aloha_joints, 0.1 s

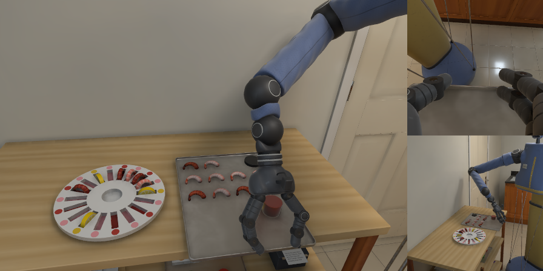R joints 60 51 -102 124 -51 -5 116, 369 -94 39, -33 47 -82, 81 58 0, 72, tips 0 -48 177, 15 46 178, -15 46 178. Torso joints 948. Base. Camera 343 381 567, 37 -79 -49, -89 -45 3
[1.044, 0.894, -1.778, 2.167, -0.893, -0.086, 2.029, 0.47, 0.000, -0.048, 0.177, 0.015, 0.046, 0.178, -0.015, 0.046, 0.178, 0.948, 0.000, 0.000, 0.000]

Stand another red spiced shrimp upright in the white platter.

[1.028, 0.840, -1.795, 2.192, -0.878, -0.142, 2.079, 0.48, 0.000, -0.048, 0.177, 0.015, 0.047, 0.178, -0.015, 0.047, 0.179, 0.947, 0.000, 0.000, 0.000]
